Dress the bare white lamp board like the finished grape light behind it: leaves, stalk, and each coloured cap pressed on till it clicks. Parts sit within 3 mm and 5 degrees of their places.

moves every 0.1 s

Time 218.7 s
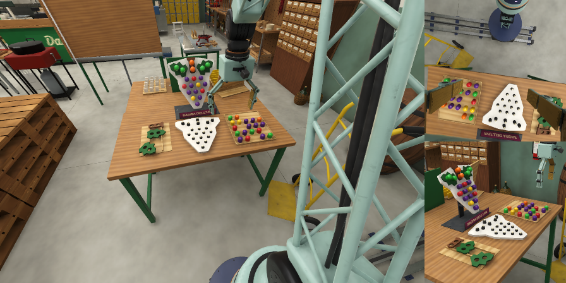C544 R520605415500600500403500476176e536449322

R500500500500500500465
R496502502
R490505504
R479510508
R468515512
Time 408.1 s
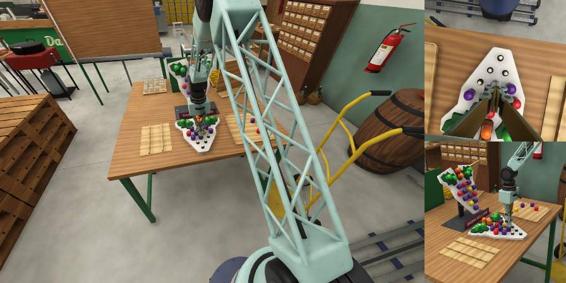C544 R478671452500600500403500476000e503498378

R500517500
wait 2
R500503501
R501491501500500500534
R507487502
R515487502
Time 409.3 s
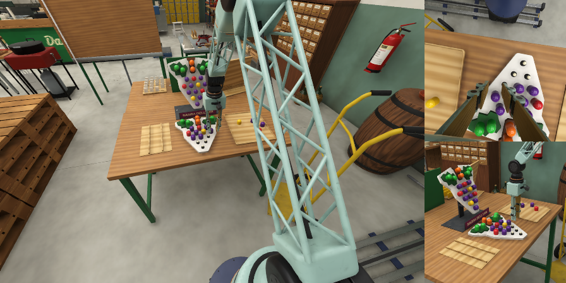C544 R502665456499600500403499476040e518493378

R554500510
R554500510
R553500510
R553500510
R553500510
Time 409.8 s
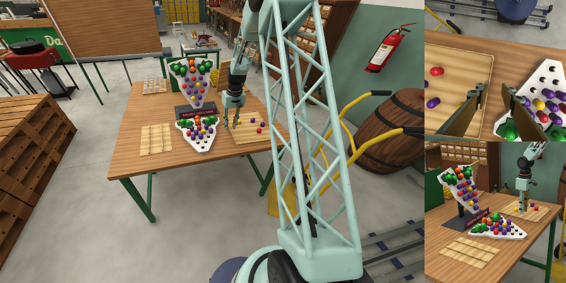C544 R530665461499600500403499476040e535494381

R554500509
R554500509
R553500510
R553500510
R553502510
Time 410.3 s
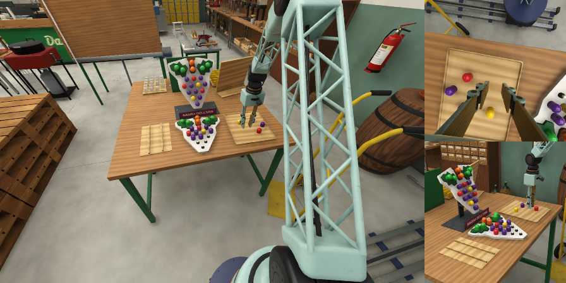C544 R555665466499600500403499476040e552496383

R552503510
R548505509
R543505508
R532507505
R520508504
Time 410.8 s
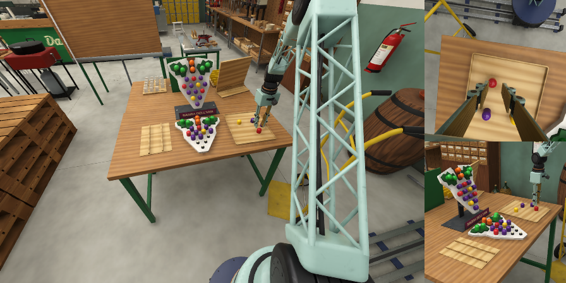C544 R579668470499600499403499476040e566502386

R509509502
R503509500
R500507499
R499504500
hold
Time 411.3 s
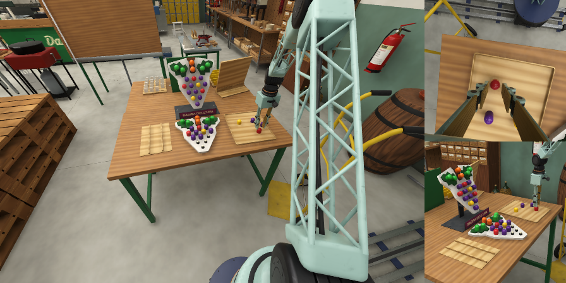C544 R581671471500600500403500476040e568504387

hold
hold
R500506500
R500513500
R500516500
R500513499
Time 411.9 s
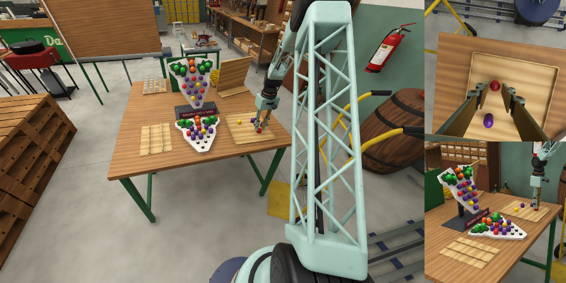C544 R581676471500600500403500476040e568507389

R500507500
R500504500
hold
R500500500500500500460
hold
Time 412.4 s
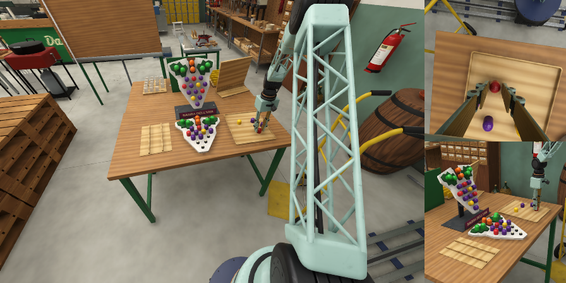C544 R581678471500600500403500476040e568508390

hold
hold
hold
hold
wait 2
R500490500
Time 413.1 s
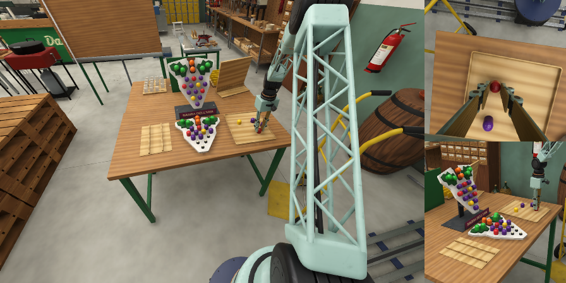C544 R581678471500600500403500476033e568508390

R499479500
R493471498
R485472497
R472476495
R460478493
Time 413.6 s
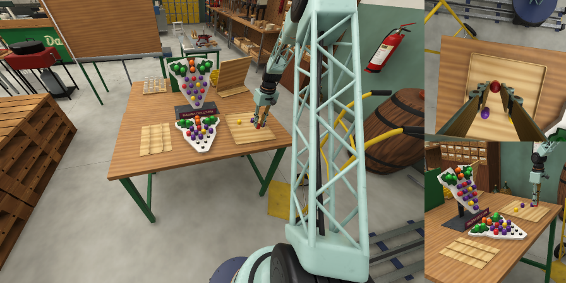C544 R575665470500600501403500476033e563499384

R451485491
R449490491
R448496491
R448499491
R448499490
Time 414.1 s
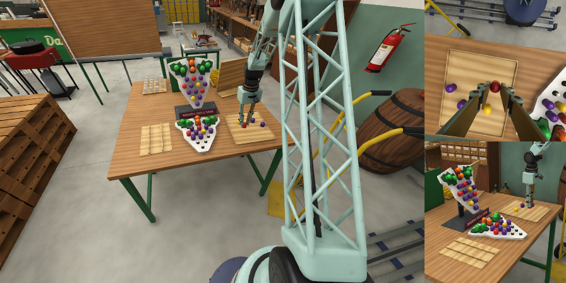C544 R549660465501600500403501476033e547493380

R448500490
R448501490
R448501491
R448500491
R447499491
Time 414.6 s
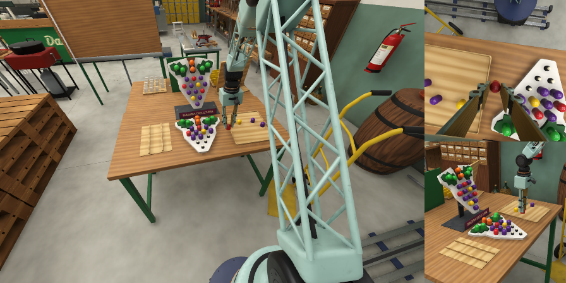C544 R521660460501600500403501476033e531491378

R447500490
R449502490
R453504491
R458505493
R469506495
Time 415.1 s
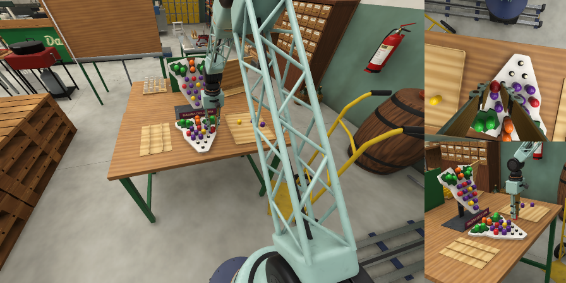C544 R498661455501600500403501476033e515492376

R480507497
R491508498
R497508499
R500506500
R501504500
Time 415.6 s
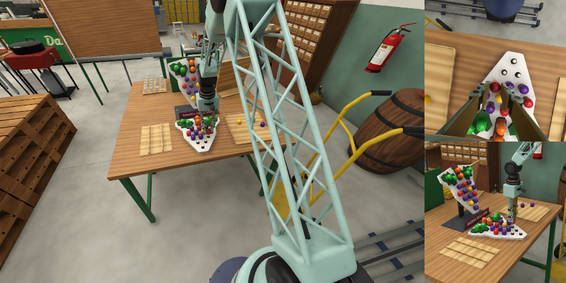C544 R490665454500600500403500476033e512494377

hold
hold
hold
R500507501
R500515501
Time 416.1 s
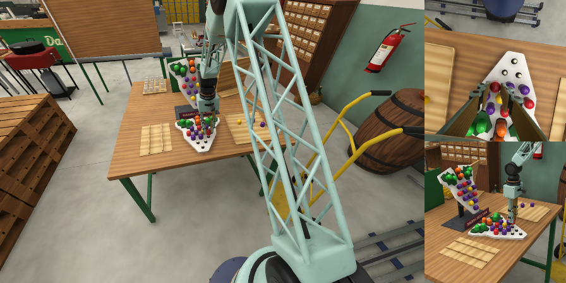C544 R491668454500600500403500476033e512495377

R500520501
R500517500
R500511500
R500506499501500500510
R500502500501500500506
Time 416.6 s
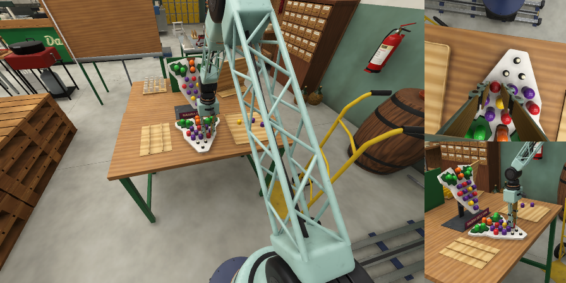C544 R491674454500600500403500476040e511499381

hold
hold
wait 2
R500492500
R500485499
R500486499
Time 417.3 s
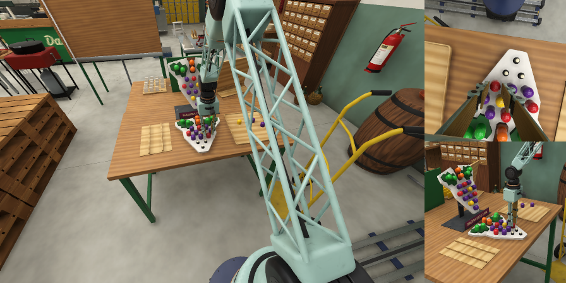C544 R491671454500600500403500476039e512497379

R500494500
R500500501499500500500
R500499500499500500461
hold
hold
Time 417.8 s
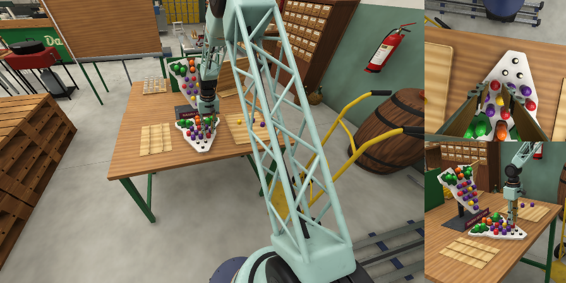C544 R491669454500600500403500476039e512496378

hold
hold
hold
R500501500
R500506500
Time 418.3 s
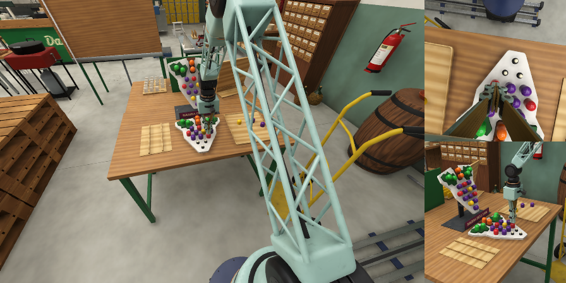C544 R491669454500600500403500476000e512496379

R500512500
R500514500
R500516500
R500517500
hold
hold
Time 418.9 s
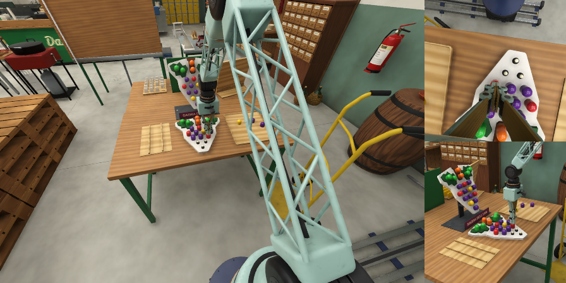C544 R490671454500600500403500476000e511498380

R500503500
R501491501500500500534
R506487504
R513487509
R524493518
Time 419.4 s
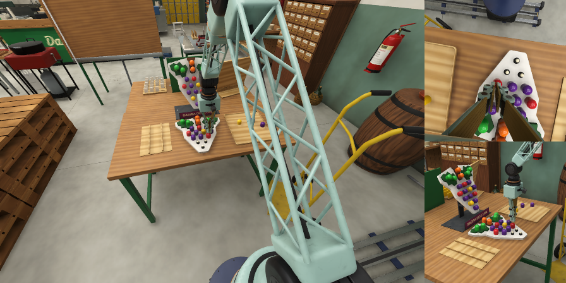C544 R492667455500600500403500476003e514495378

R534495524
R541496529
R543498531
R544499532
R545499532
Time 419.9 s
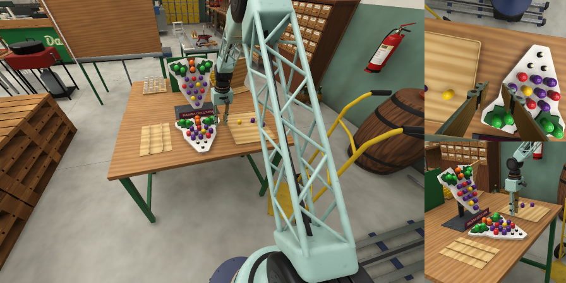C544 R511665469500600499403499476040e527501385

R545501532
R544501532
R544501532
R544503532
R541504529
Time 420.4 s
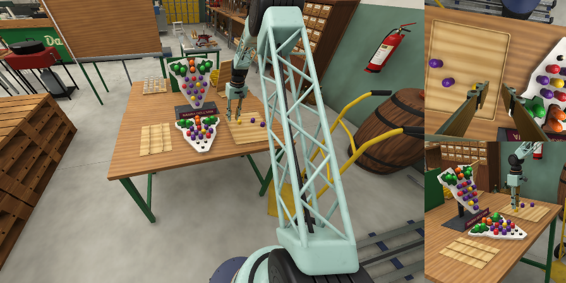C544 R536665487499600499403499476040e541511393

R535506525
R526507519
R516508513
R507509506
R502510501
